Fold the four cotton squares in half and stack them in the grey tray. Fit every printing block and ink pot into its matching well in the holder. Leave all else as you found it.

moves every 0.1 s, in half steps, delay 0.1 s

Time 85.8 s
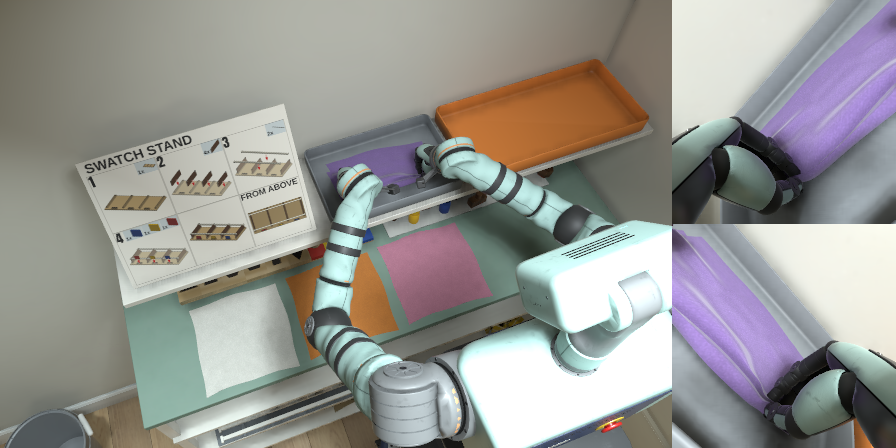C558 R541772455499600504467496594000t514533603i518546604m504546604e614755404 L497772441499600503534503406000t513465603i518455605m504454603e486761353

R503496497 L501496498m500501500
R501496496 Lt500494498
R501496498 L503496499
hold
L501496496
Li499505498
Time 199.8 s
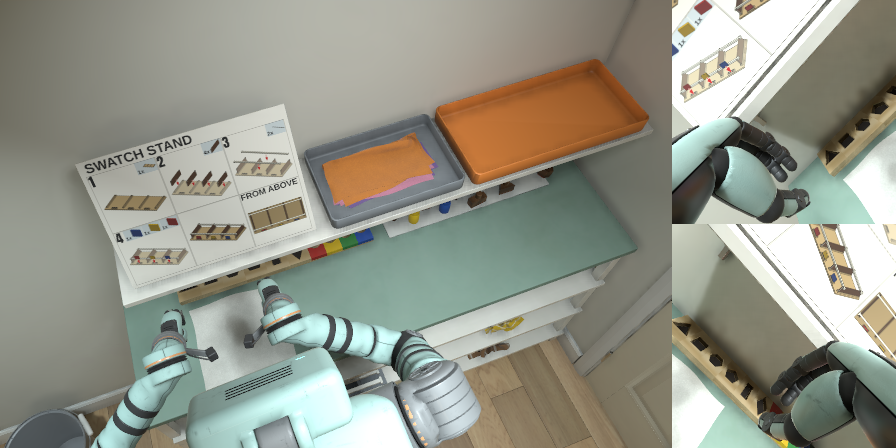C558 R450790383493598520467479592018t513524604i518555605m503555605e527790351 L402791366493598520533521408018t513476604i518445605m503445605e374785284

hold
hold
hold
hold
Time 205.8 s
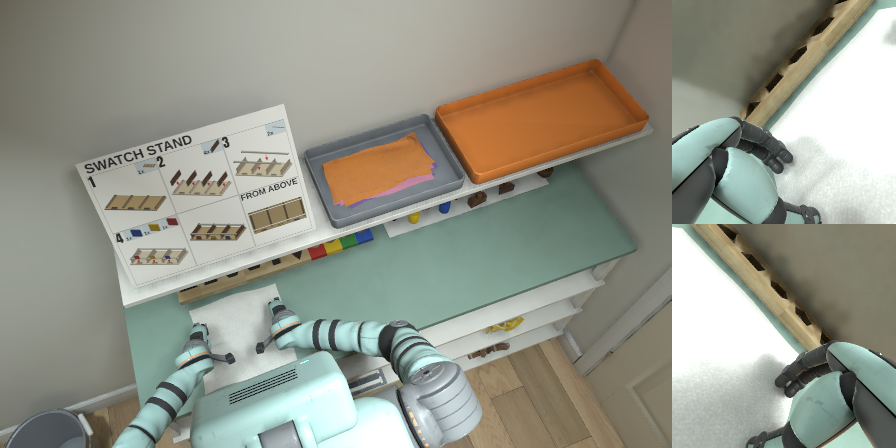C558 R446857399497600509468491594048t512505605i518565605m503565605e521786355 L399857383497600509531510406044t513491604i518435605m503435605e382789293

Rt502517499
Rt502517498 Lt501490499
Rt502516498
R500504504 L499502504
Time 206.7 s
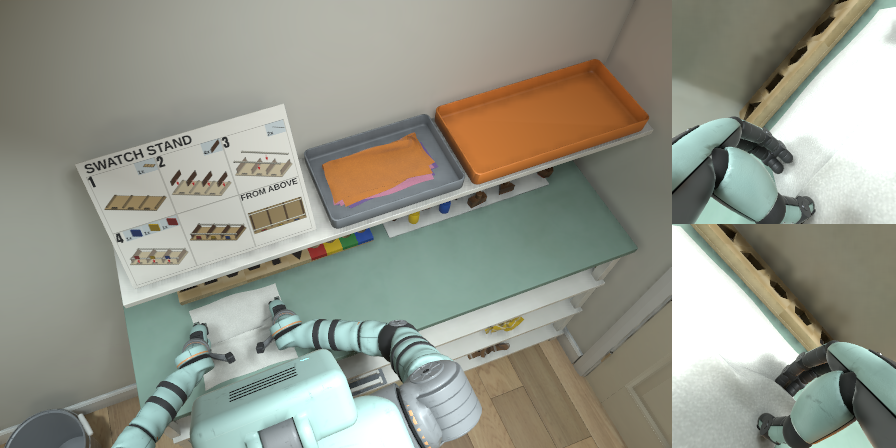C558 R446858400496599510469490594030t514522603i518565605m503565605e521787355 L399858383497599509532510406036t513484604i518435605m503435605e382789293

Rt500495501
R502498501496500499500t500493501 L500500500498500499500t499500500
R503494497491500496500t499492501 L501496496493500497500
R502490494489500496500t499491501 L500492494488500498500t499501500
R501490492489500496500 L503490493486500497500t500502500
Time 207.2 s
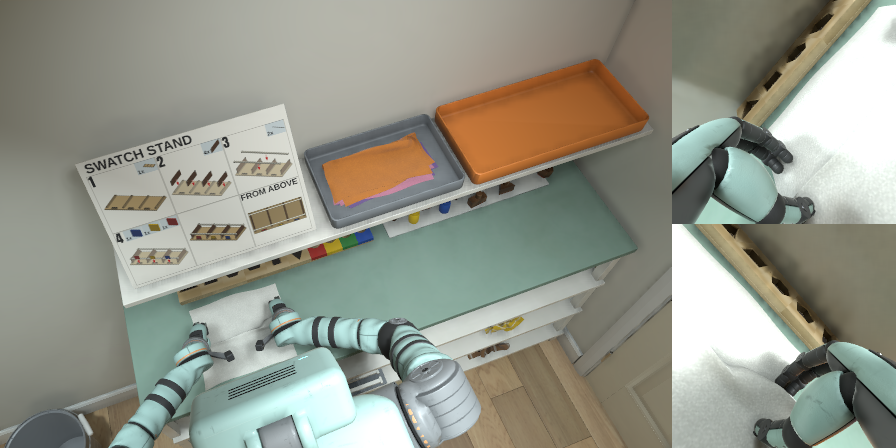C558 R447858399498600505468495595036t513516604i518565605m503565605e521786356 L399858383498600505532506405036t513484604i518435605m503435605e382788293

R504492491486500497500t500498500 L503490493487500495500t500503500
R504494491486500497500 L503492493487500495500
R503496493489500496500 L503496493489500496500
R502500494491500496500 L503500493492500499500
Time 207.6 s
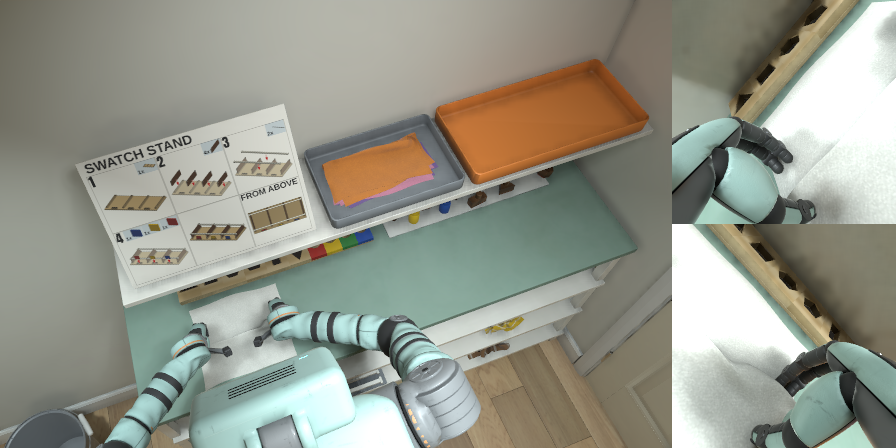C558 R447857397501600495468505595039t513513604i518565605m503565605e521785357 L399856381502600495532495405039t512486604i518435605m503435605e381787295

R501504496 L502504494494500500500
R501506496498500499500 L501508496
R501504496
Li500500501
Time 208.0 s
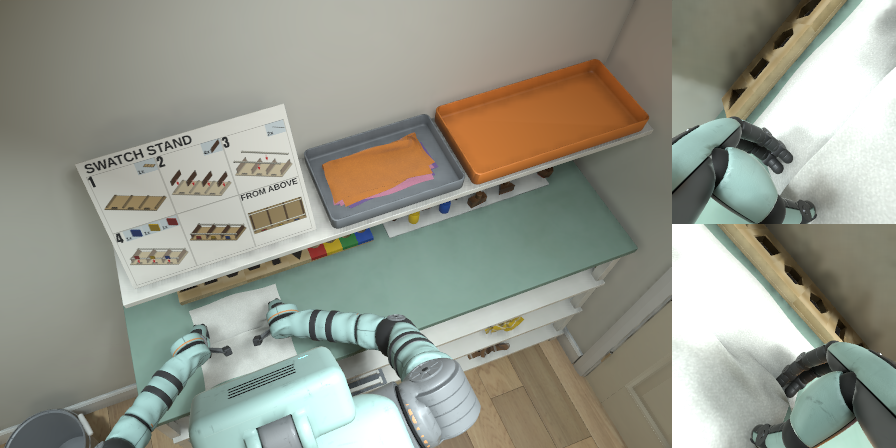C558 R447858397503600492469508595039t513513604i518565605m503565605e520785357 L399858381502600492532491406039t512486604i518435605m503435605e381786297

R503502499m500500501 L501502498
Li499500501m500500501
hold
Ri499500501
R501502496 L501502496
R503502493m501500501 L503502493
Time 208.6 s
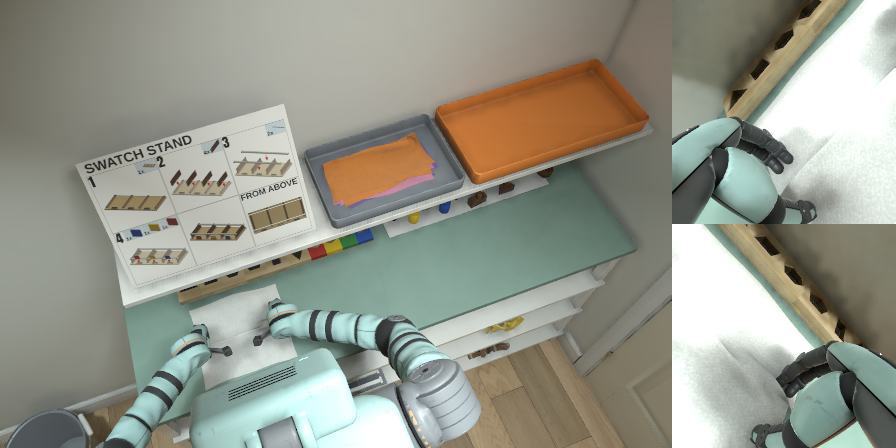C558 R447858397503600492468508595039t513513604i518565605m503565605e520785357 L399858381502600492532492405039t512487604i518435606m503435605e381786297

R505504491 L504504491
R506504490i500499500 L502504488
R506504485 L503504486i500502499m501501499
R506504485 L504504484
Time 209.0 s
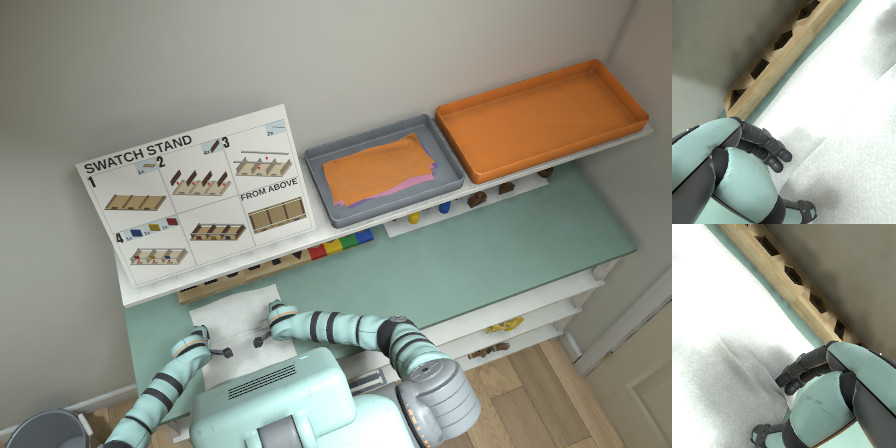C558 R448857396503600493468508595042t513513604i517566606m504569606e521785357 L400857380502600493531492405042t512487604i517431606m503433606e381787295

R506504485m500494499 L504504484498500499500i500506499m501502499
R506506485i500499499 L503502486
R505504487m500491499 L505502487i500508500m500500501
R504504489m500493500 L504502489i500508500
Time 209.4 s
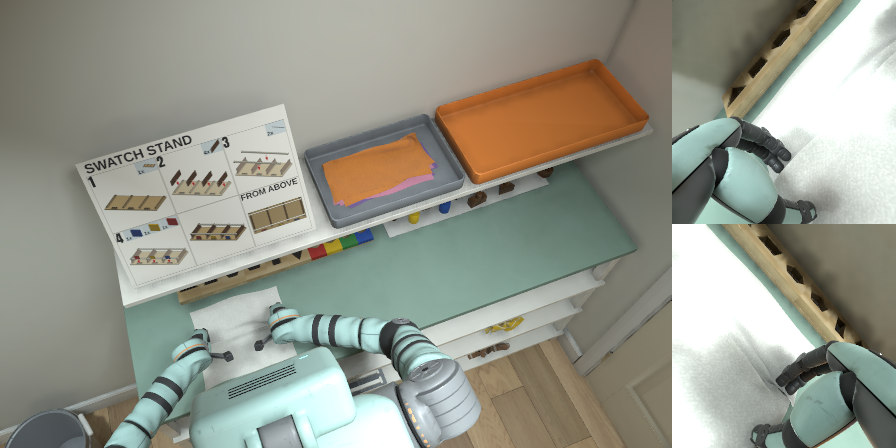C558 R448858394503600493468508595041t513513604i517568605m504567605e522786356 L400858377502600493531492405041t512487604i517431605m504435605e380787293

R504504491i500497500 Li500508500
Lm499501500
Ri501498500 Li500498500
Li500496500
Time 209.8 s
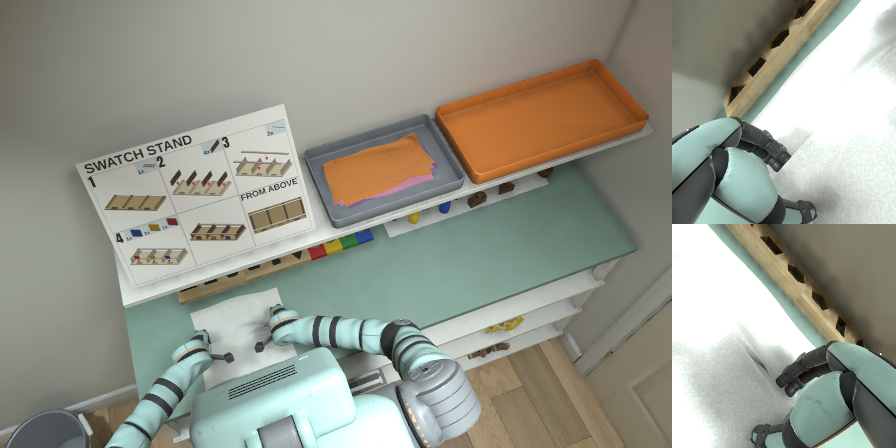C558 R448858393503600493468508595040t513513604i517566605m504565605e523787355 L401858377502600492531492405038t512487604i517439605m504433605e380788293

hold
Rm499496500 Lm500502500
Rt500501500i500498500m499497500 Lt500499500i500500501
R503502497t500505500i499495500m500499500 L501502496500500500500t500495500i500504500m500505500
R502502501502500501500m500499500e500496506 L500500500502500501500i500505500
R501500503504500501500m500500501e500496504 L499500502504500501500t500495500i500505500m500505500e499496504
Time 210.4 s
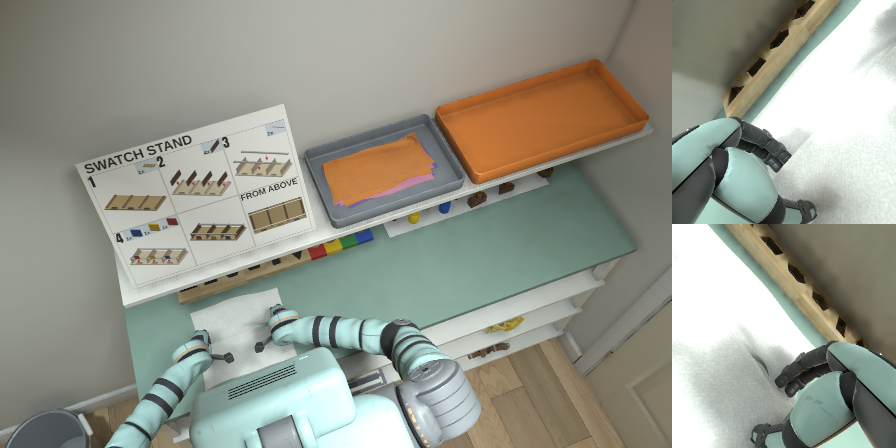C558 R448858393503600493468508595038t513514604i518564605m503565605e523787355 L401858377502600493531492405038t512486604i517436605m503435605e380788293

R501498503504500501500t500504500i500496500m500501500 L499498504504500501500t500496500i500505500m500504500
R501496503504500501500t500504500i500496500 L499496504504500501500t500496500i500505500m500504500
R499496502504500501500i500496500 L501494503504500501500t500496500i500505500m500504500
R499496502504500501500t500504500i500496500 L501494503504500501500t500496500i500505500m500504500
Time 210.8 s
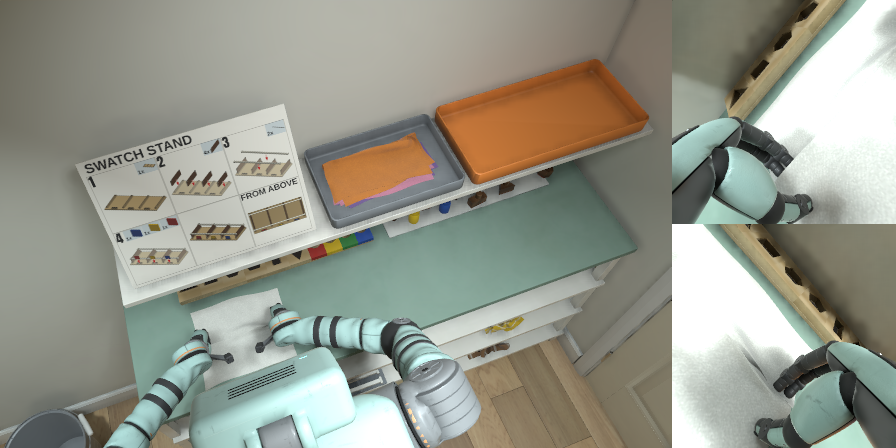C558 R448858394502600496468505595030t513519604i518559605m504565605e523786356 L400858378501600496531495405027t513480604i518441605m504441605e380787293

R499496502506500502500t499504500i500496500 L499496504506500502500t500496500i500505500m500504500
R500496504i500496500 L499498504506500502500t500496500i500506500m500504500
R500498504504500501500t500503500i500496500 L501498503504500501500t500496500i500506500m500504500
R499498502504500501500t500503500i500496500 L501498503504500501500t500496500i500506500m500504500
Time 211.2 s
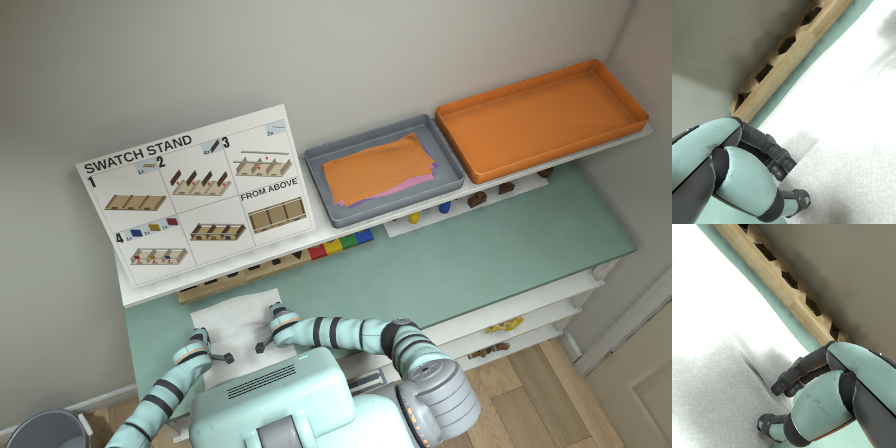C558 R448857395501600499468501595023t513524604i518554605m504565605e523786356 L400857379500600499531499405017t513476605i518447606m504445605e380788293

R499498502t500503500i500495500 L499498504t500496500i500506500m500504500
R500496504t500504500i500495500 L499496504t500495500i500506500m500505500
R500496504t500504500i500495500 L500496504t500495500i500506499m500505500
R500498504t500504500i500495500 L500496504t500495500i500507499m500505500
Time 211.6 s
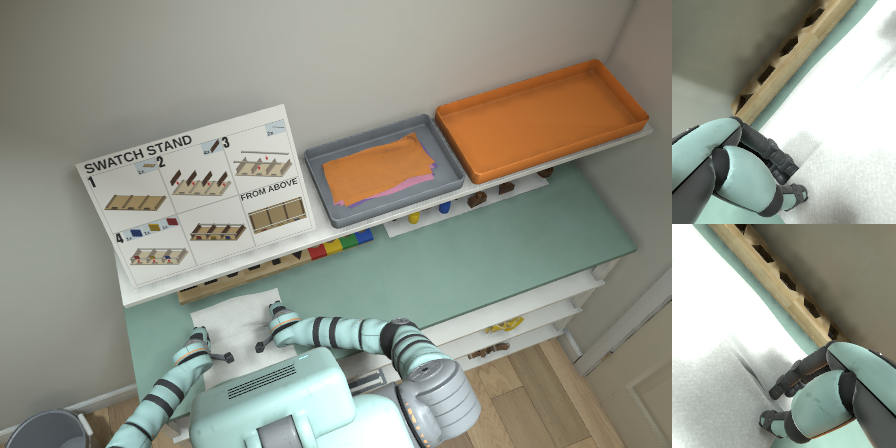C558 R447858396500600500468500595018t513527604i518549605m504565605e522786356 L400857380499600501531501405006t513471605i518454606m504450605e381788293

R499498504t500504500i500495500 L499496504t500495500i500506498m500505500
R499496502t500504500i500495499 Lt500494500m500505500
Rt500504500i500494499 L500498500t500493500m500505500
Rt500505500 Lt500497499i499500500m500505500
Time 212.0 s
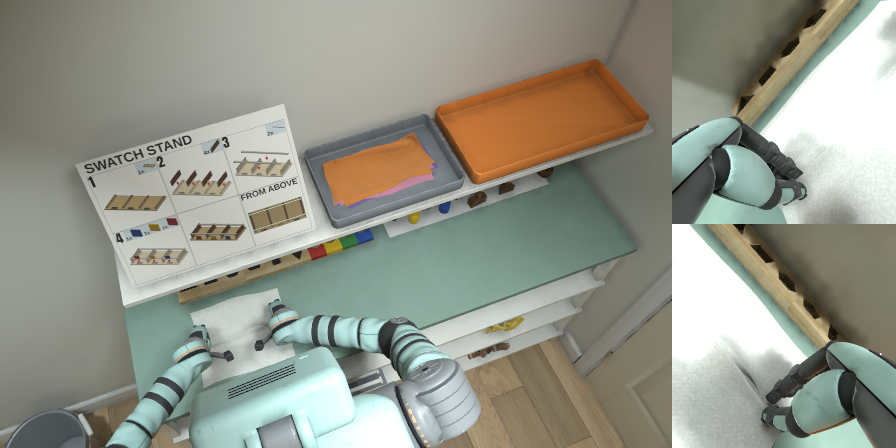C558 R447858397500600500468500595011t513531605i518544606m504565605e522786356 L399857381499600501531501405000t513469606i518458605m504456605e381787294

Rt500506499 Lt500494498i499501500m500502500
Rt500507499i500495498 Lt501487497i499506498m500503499
Rt500505498i500496498 Lt501483496i499509497m500504498
Rt501509497i499494498m500498500 Lt501481494i499511496m500505497
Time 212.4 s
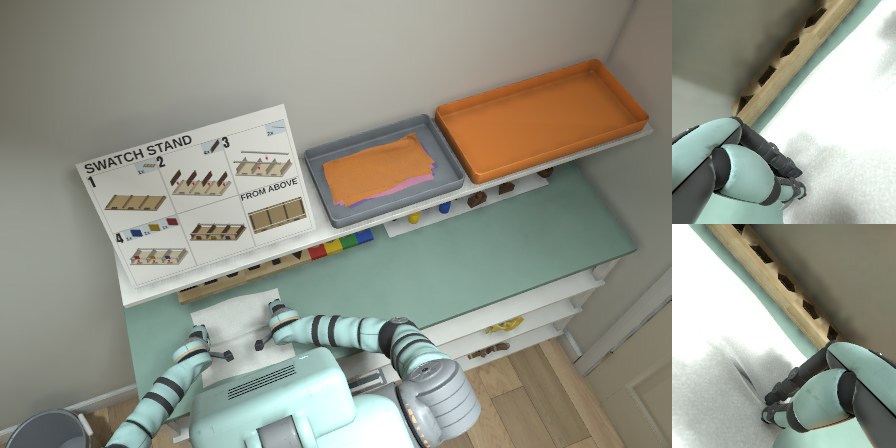C558 R447857397500600500468500595010t513532606i518543606m504565605e522786356 L399857381499600501531501405000t512468606i518456606m503459606e381787294

Rt501513495i498491496m500496499 Lt501481494i499512495
Rt501514495i498490496 Lm501505497
hold
Rm500499500
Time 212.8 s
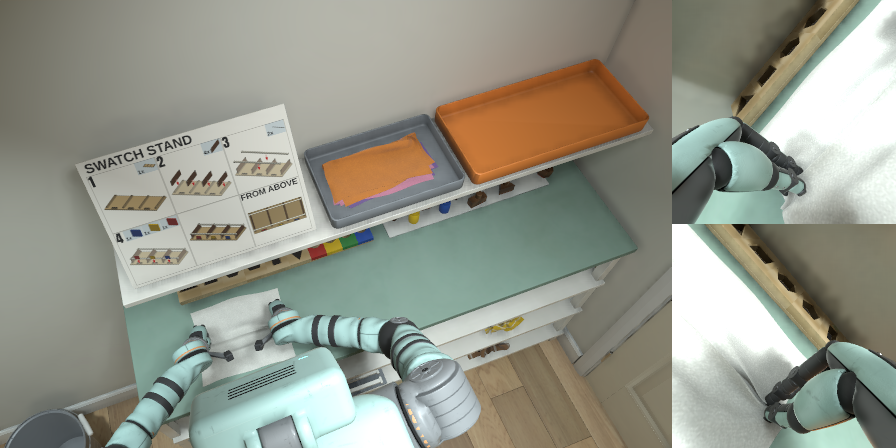C558 R447857397500600500468500595006t511533605i518542606m504562604e522786356 L399858381499600501531501405000t514465606i520455606m503460605e381787294

hold
hold
hold
hold
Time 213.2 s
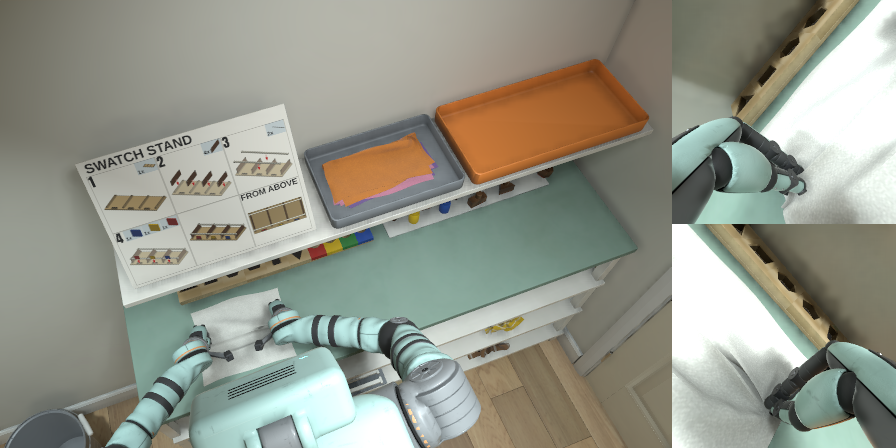C558 R447857397500600500468500595000t509539603i517539604m504561604e522786356 L399858381499600501531501405000t515465606i520455606m503460605e381787294

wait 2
L501494498
R503496499
R503492499 L503492499
R500490500 L503488499
R501488498 L503488499
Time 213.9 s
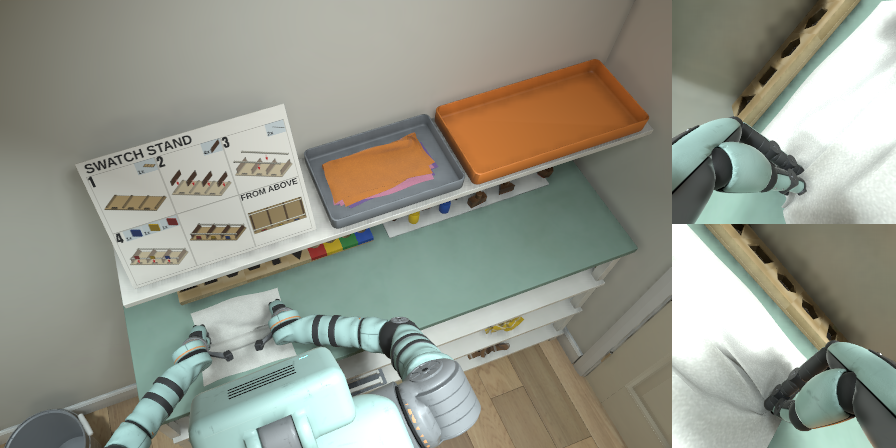C558 R447857397500600500468500595000t509541602i517538604m504561604e522786356 L399857381499600501531501405000t515465606i520455606m503460605e381787294

R501486498 L501488498
R501488498t504498502i501500500m500497501 L501488498
R501488498 L503488499
Rt504499502m500496501 L503490499
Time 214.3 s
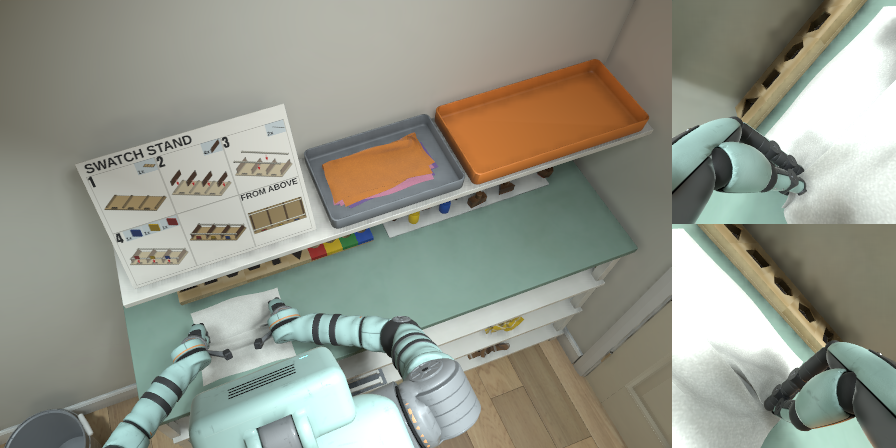C558 R447855397500600500468500595000t509540602i517538604m504561604e523786356 L399855381499600501531501405000t515465606i520455606m503460605e380787293

R501494498t504498501i500503501m500495500
Rt503498501m500495500 L501496498
Rm500495500
Rm500495500
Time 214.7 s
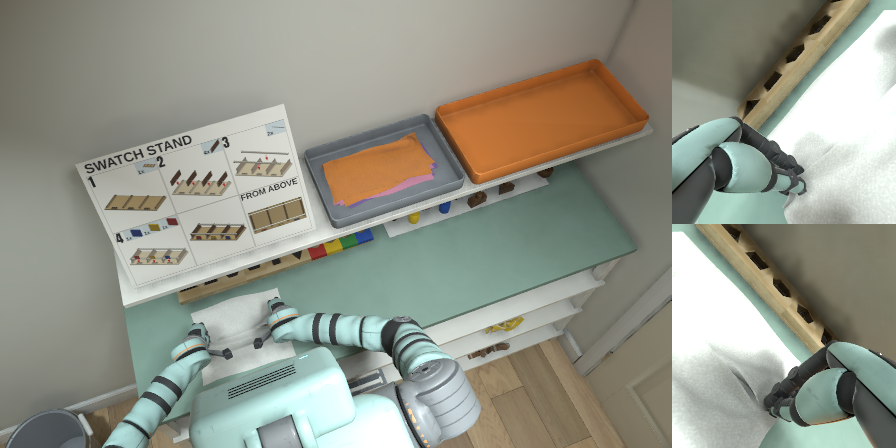C558 R447854397500600500468500595000t510539604i518540605m504555605e523786357 L399854381499600501531501405000t515465606i520455606m503460605e379787293

Rm500495500
Ri500502501m500495500
Rm500495500
Rm500495500
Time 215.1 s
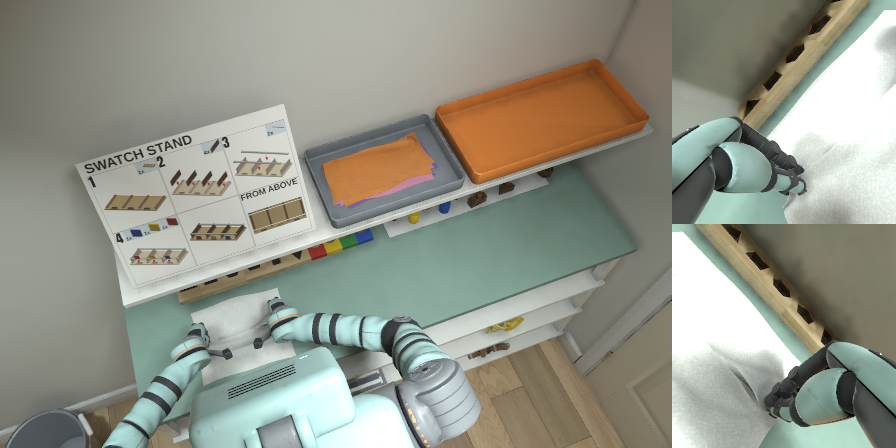C558 R447854397500600500468500595000t509539604i518541605m504550605e523786357 L399854381499600501531501405000t515465606i520455606m503460605e379787293

Rt502498500m500494499
Ri501501500m500498499
Rt503502499i500499500
Ri500498499m500499499
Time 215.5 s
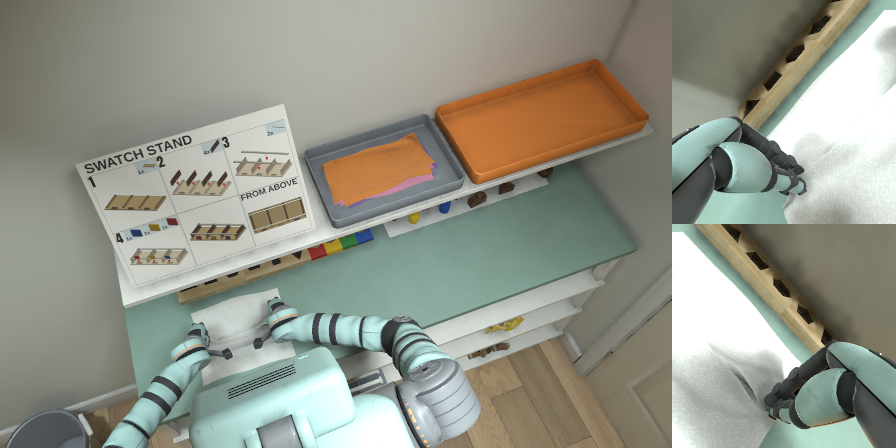C558 R447854397500600500468500595000t509537604i518541605m503546606e523786357 L399854381499600501531501405000t515465606i520455606m503460605e379787293

hold
R503494499 L501494498
R501490498i500499500 L501490498
R501486498 L503484499
R503482499 L503482499
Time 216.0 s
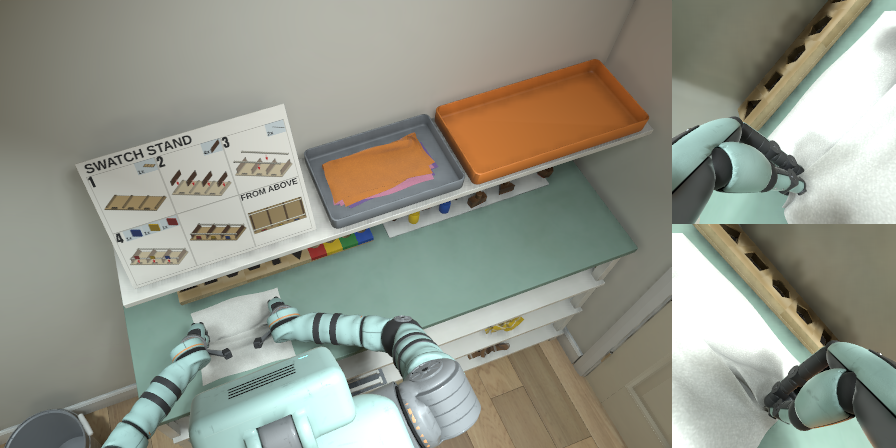C558 R447853397500600500468500595000t510538604i518541605m503546605e523786357 L399853381499600501531501405000t515465606i520455606m503460605e379787293

R503482499 L501482498
R501484498 L501484498
R501484498 L503484499
R501482498 L501482498
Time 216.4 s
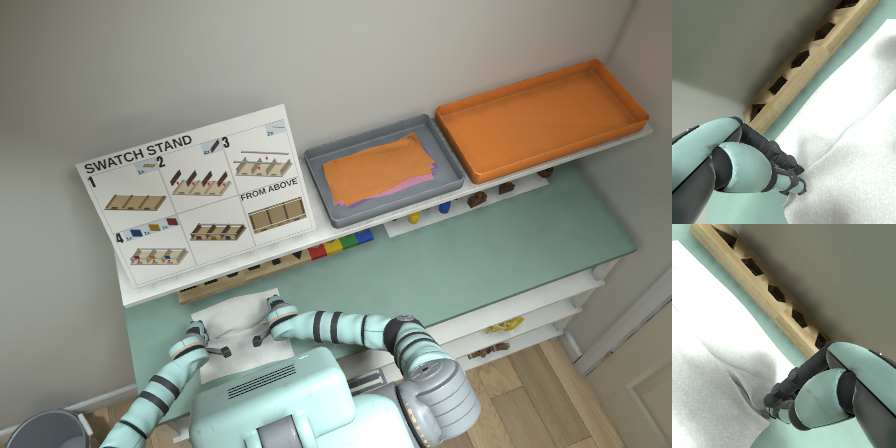C558 R447850397500600500468500595000t510538604i519541605m503546605e525785357 L399850381499600501531501405000t515465606i520455606m503460605e378786292

R503482499 L501482498
R503486499 L503486499
R501490498t502502499 L503490499
L500492500
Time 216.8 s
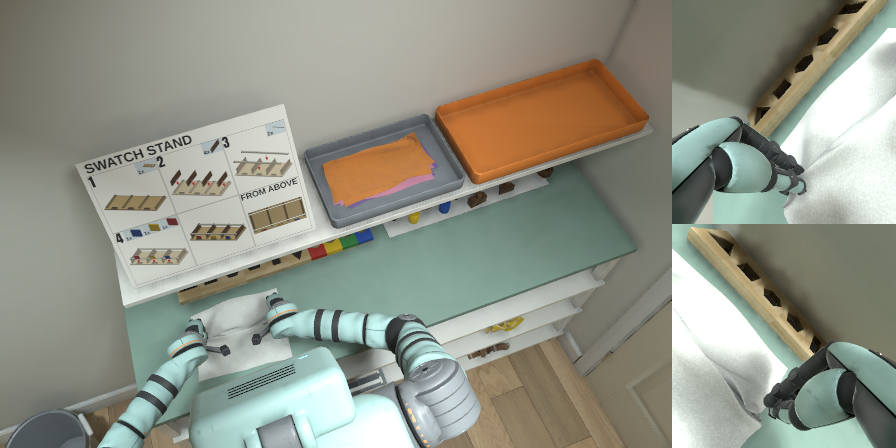C558 R447847397500600500468500595000t510538604i519541605m503546605e526785358 L399847381499600501531501405000t515465606i520455606m503460605e377786292

L500494500
hold
hold
R503496499
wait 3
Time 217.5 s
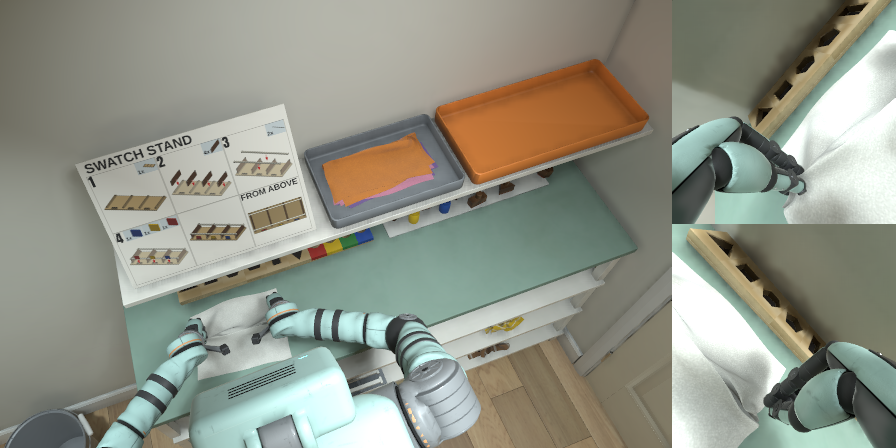C558 R447846397500600500468500595000t510538603i519540605m503546605e526785358 L399846381499600501531501405000t515465606i520455606m503460605e377786292

hold
R501498498i501500500 L501498498
R499500497t502497500i501504501m500502500 L501500498
R499500497t501488501i501512502m500508500 L503504499
R499502497t501481501i501518502m500511500 L503506499
R497504497t501483501i500515500m500512500 L501506498
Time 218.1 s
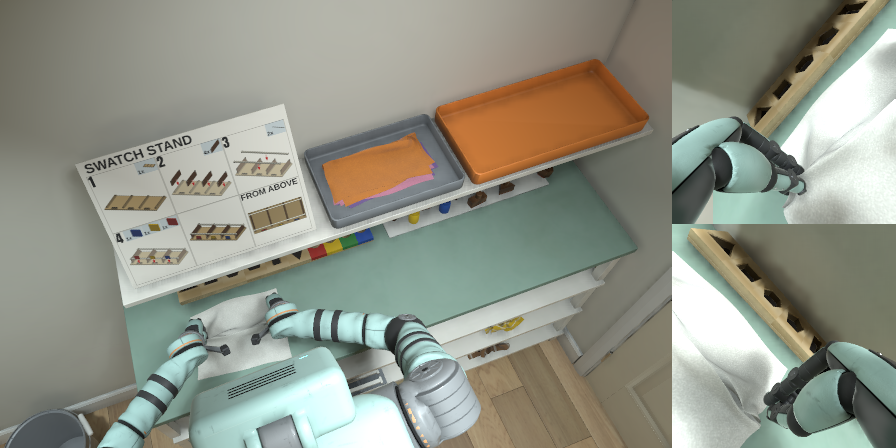C558 R447847397500600500468500595003t511532604i519545606m503550605e525785357 L399847381499600501531501405000t515465606i520455606m503460605e377786292

R497502497t501489500i500513499 L501508498
R496502499i499507499 L503508499
R496502499 L503506499
R497502497t501500500i498501499 L501506498
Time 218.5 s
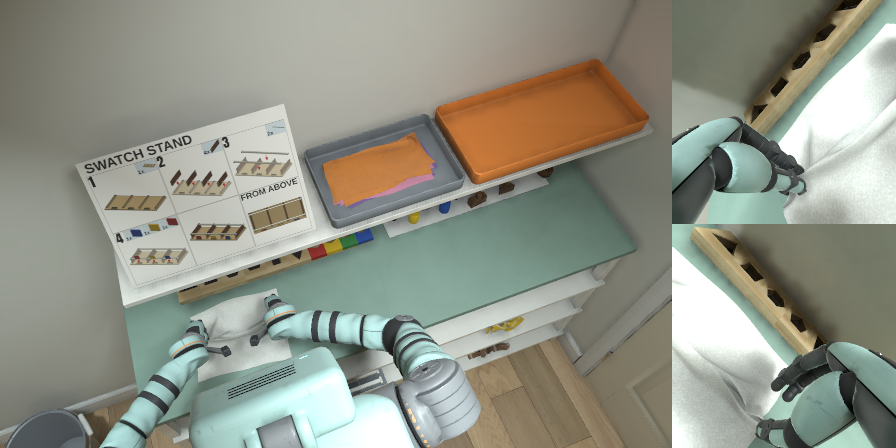C558 R446848397500600500468500595029t512518604i519560606m503560605e524785357 L399850381499600501531501405000t515465606i520455606m503460605e378786292

R497504497i499500499 L501508498
R497504497 L503508499
R499502497 L503506499
R499500497 L501504498
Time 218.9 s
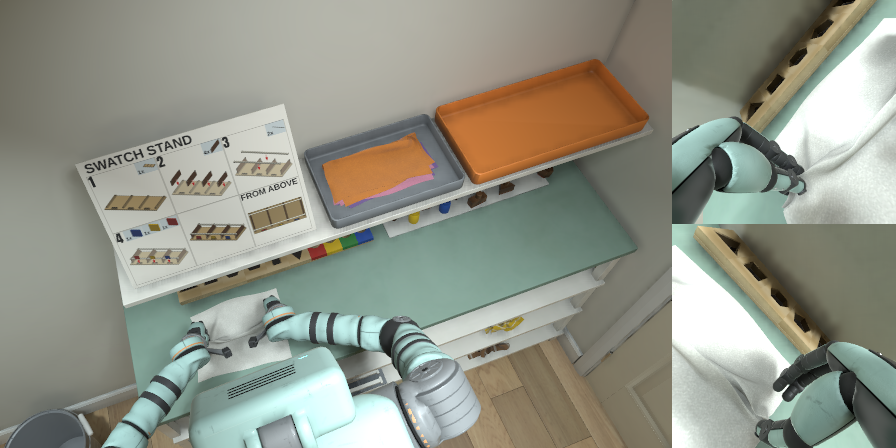C558 R445850396500600500468500595029t512518604i518560605m503560605e523786356 L399852381499600501531501405000t515465606i520455606m503460605e379787293

hold
R500498500
L503498499
hold
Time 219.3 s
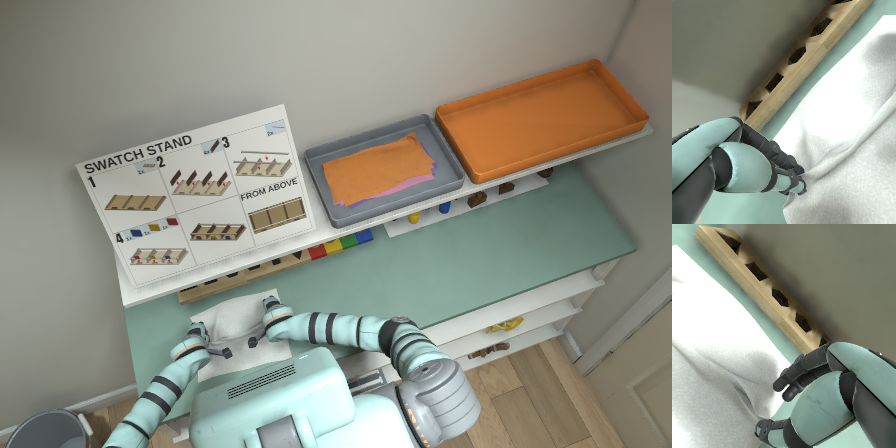C558 R444850397500600500468500595029t512518604i518560605m503560605e522786356 L399853381499600501531501405000t515465606i520455606m503460605e379787293

hold
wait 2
R501502498t500501500i500498500m500498500
R501506496t501502500m500499500
R503514497t501507499i500496499m500498499
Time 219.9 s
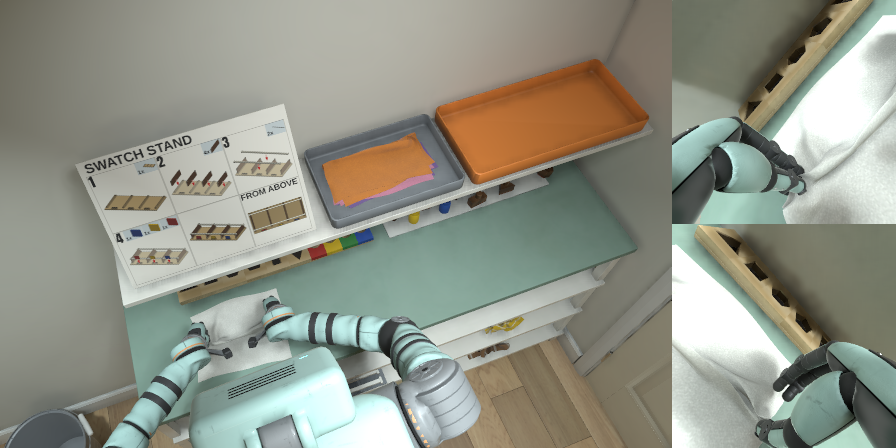C558 R444851397500600500468500595029t512518604i518560605m503560605e522786356 L399853381499600501531501405000t515465606i520455606m503460605e380787293

R504522500t501500500i499500500m500499500
R503522499t500503500i500498500m500498500
R501520498t500497501i500502501m500501501
R501514498t500499500i500501500m500501500
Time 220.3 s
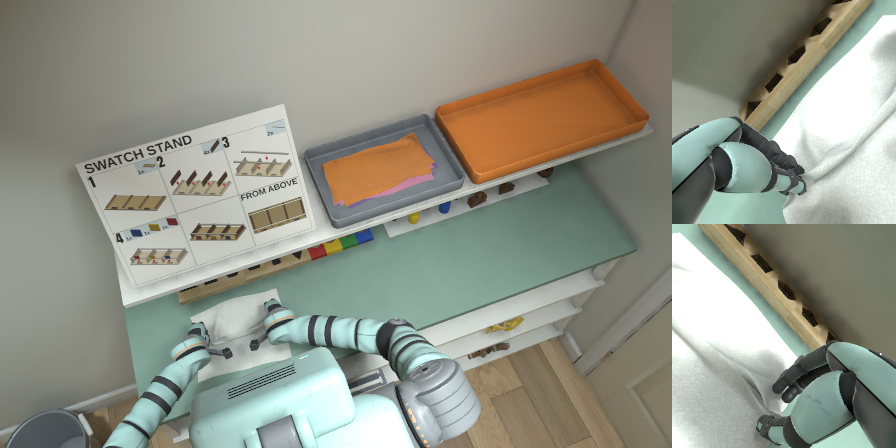C558 R445855396500600500468500595024t513521604i517558605m503558605e520786355 L399853381499600501531501405000t515465606i520455606m503460605e380787293

R503510499t500499500i500501500m500501500
R503506499
R503502499
Re496496505
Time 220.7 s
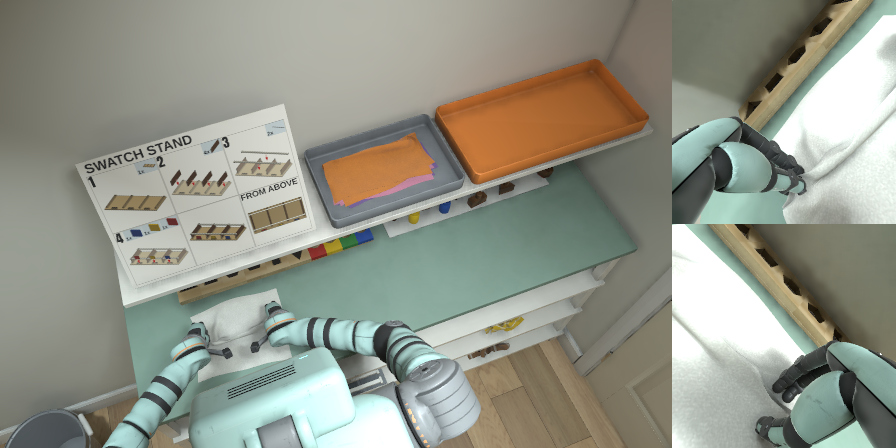C558 R444858396500600500468500595025t513521604i518558605m503559605e519787354 L399853381499600501531501405000t515465606i520455606m503460605e380787293

hold
Rt499499501
hold
R503502499t499501500i500498500m500498500
Rt500505500i500496500m500496500
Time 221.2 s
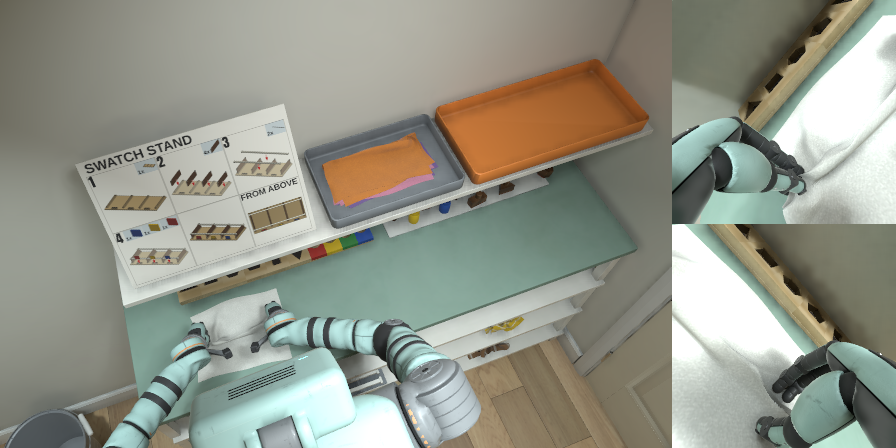C558 R444858396500600500468500595025t513521605i518558605m503559605e519786355 L399853381499600501531501405000t515465606i520455606m503460605e380787293

Rm500496500
R503502499i500496500m500495500
Rt500504500i500498500m500498500
Rt501516495i500491497m500496498
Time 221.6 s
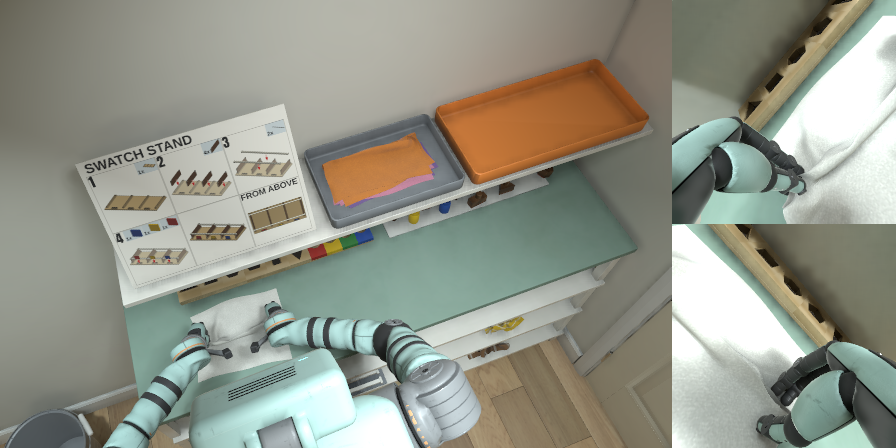C558 R444858396500600500468500595019t513522605i518554605m503554605e519786355 L399853381499600501531501405000t515465606i520455606m503460605e380787293

Rt503531487i499482493m500491496
Rt505538480i499478489m501488494
Rt504525486i499485493m501491497
Rt503520489i500486494m500496499
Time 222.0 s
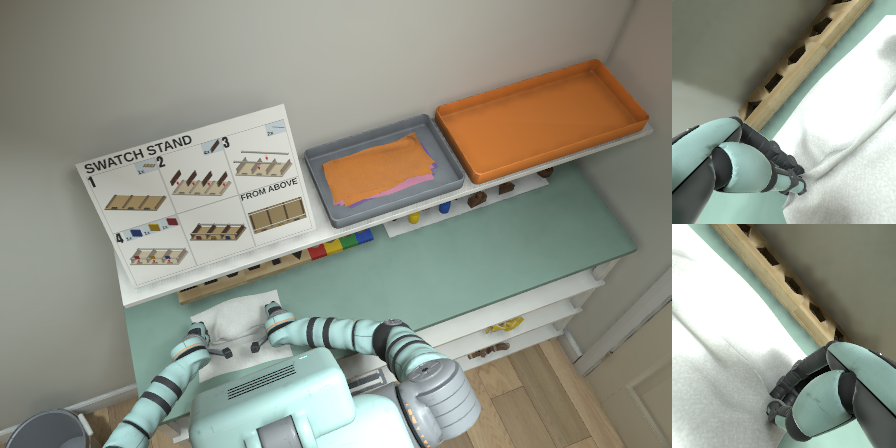C558 R444859396500600500468500595000t513536601i517546603m504546601e519786355 L399853381499600501531501405000t515465606i520455606m503460605e380787293

Rt502516493i498489496m500498500
Rt501511496i495493498m500498500
Rt501506499i495496499m500499501
Rt502502500i499496499m500499501
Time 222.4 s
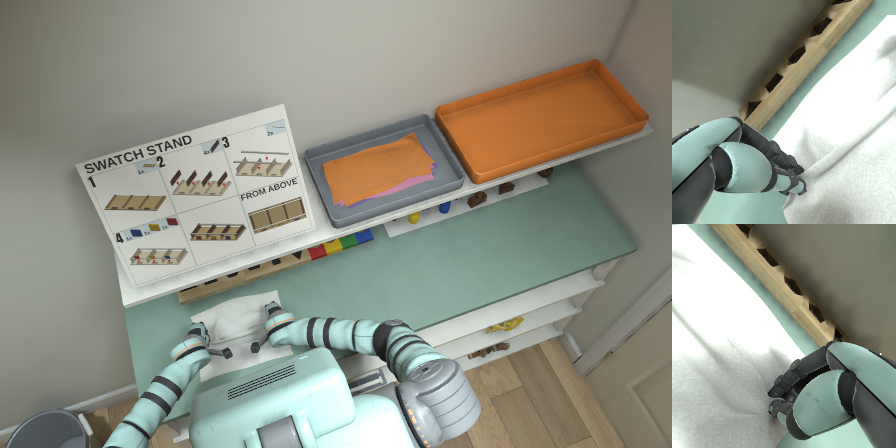C558 R444859396500600500468500595000t512538601i518546604m504547603e519786355 L399853381499600501531501405000t515465606i520455606m503460605e380787293

Rt502501500i500496499
Rt502503500
hold
Rt502504499i499496499
Rm500498500
Rt502505498i499495498
R503498499m500498499
hold
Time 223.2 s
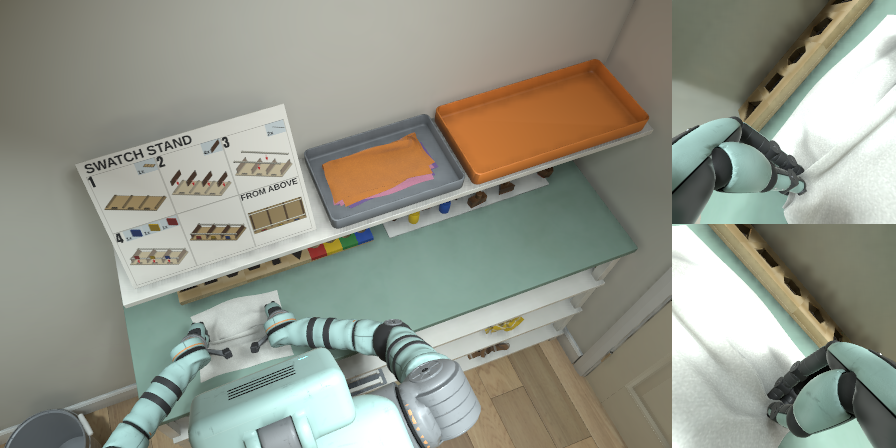C558 R444858396500600501468499595000t511536603i518546604m504546604e519786355 L399853381499600501531501405000t515465606i520455606m503460605e380787293

hold
hold
R503496499
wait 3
R503494499 L501496498
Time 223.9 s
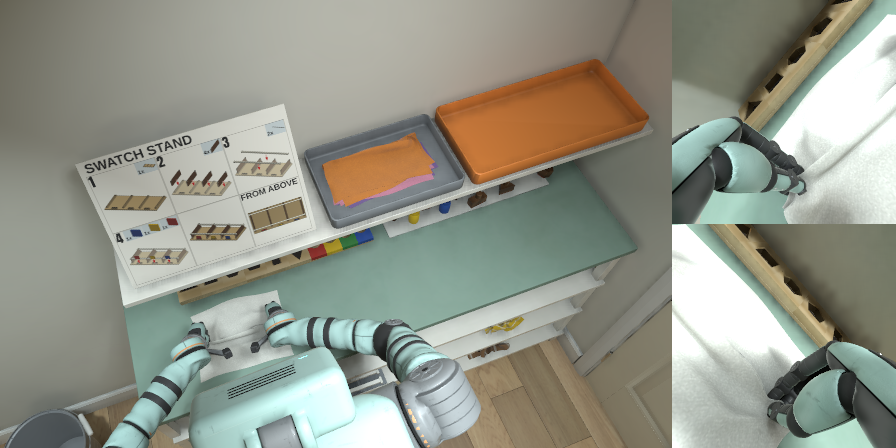C558 R444858396500600500468500595000t511536602i518546604m504546604e519786355 L399853381499600501531501405000t515465606i520455606m503460605e380787293

R503492499
R503488499 L501494498
R503484499 L503492499
R503480499502500501500 L503492499
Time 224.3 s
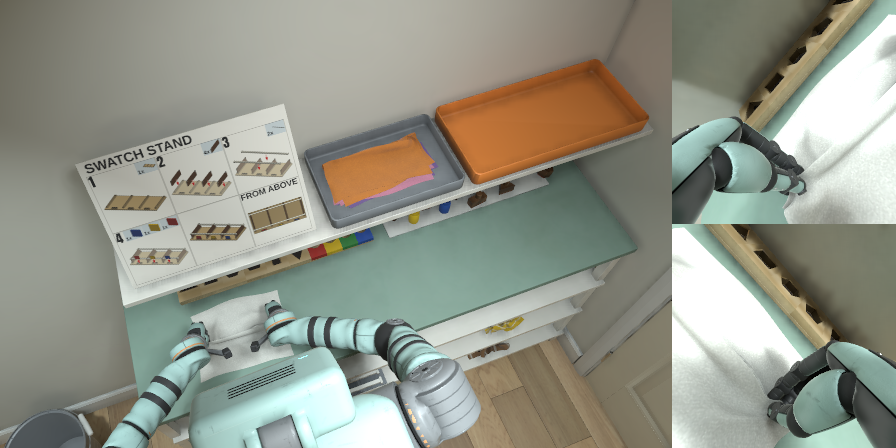C558 R445857396500600500468500595000t511536602i518546604m504546604e520786355 L399852381499600501531501405000t515465606i520455606m503460605e379787293

R503480499 L501492498502500501500
R503482499
R503480499 L501494498
R503478499502500501500 L501488496
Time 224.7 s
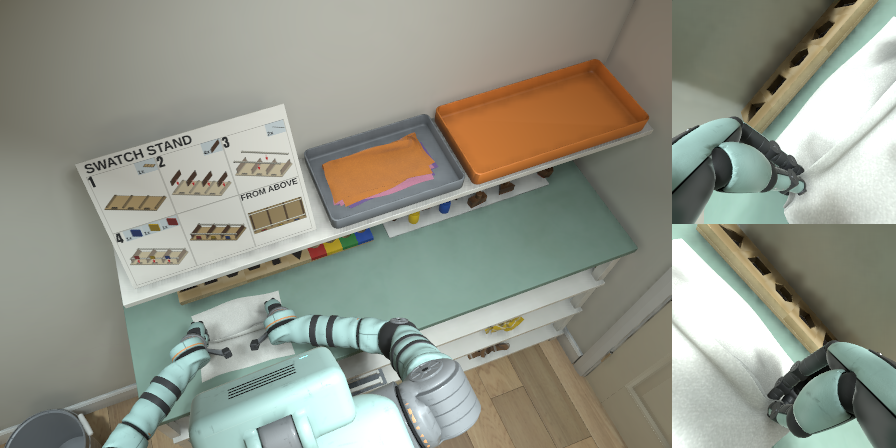C558 R445853396500600501468499595000t511536602i518546604m504546604e522786356 L399851381499600501531502405000t515465606i520455606m503460605e379787292

R503476497 L503482497502500501500
R504472495504500501500 L504476495504500501500
R504468495506500502500e515498506 L503470493506498502500
R506464496506500502500e514496508 L505464493506498500500e488496491
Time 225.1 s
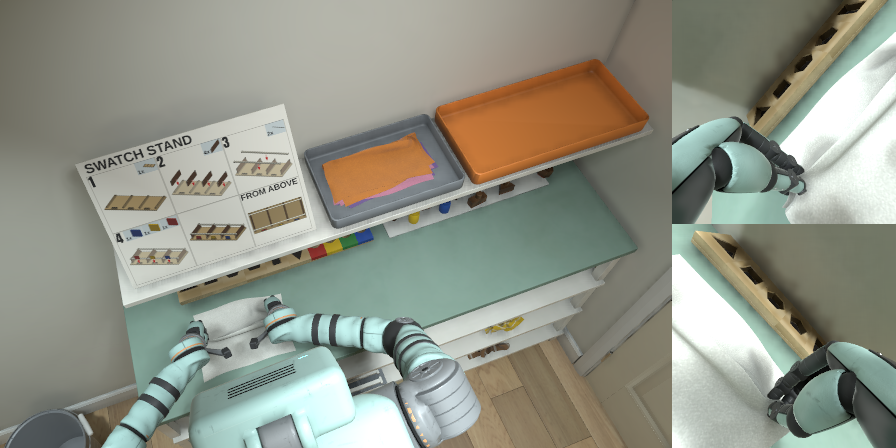C558 R445848396499600504468496595000t511536602i518546604m504546604e524786356 L399848381498600503531504405000t515465606i520455606m503460605e378787291

R507462494506500502500 L505462493506500502500
R507462494506500502500 L505462493506500502500
R507462494506500502500 L505462493506500502500
R509460493506500502500 L507462492506500502500
